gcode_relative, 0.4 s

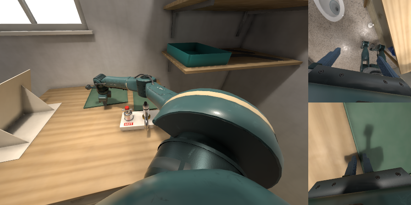R 663 -409 850, 32 -8 -94, 63 -72 28, 19. L 307 281 1162, 0 0 -100, 0 -100 0, 110. Base. Head -61 38. Camera 72 -75 1305, 39 -69 -61, -87 -49 0

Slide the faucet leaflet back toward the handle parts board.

T1 G91 G1 X-26.4 Y15.3 Z39.5 A-3.4 B7.2 C10.1 S19.3
